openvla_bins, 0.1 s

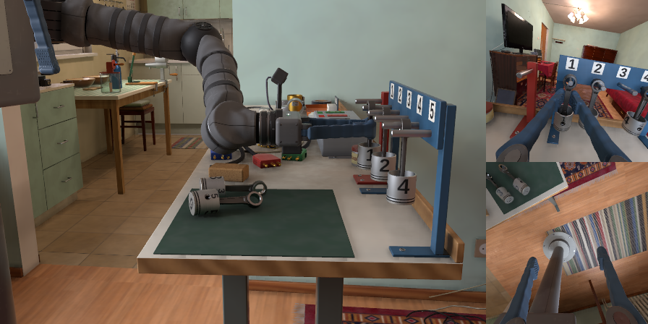R -324 -132 716, 2 97 24, -34 23 -91, 124. L 221 -60 893, 100 1 -7, -7 25 -97, 10. Camera 1165, -2 -97 -24

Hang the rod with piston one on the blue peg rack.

128 128 128 128 128 128 255 130 128 128 128 128 128 1
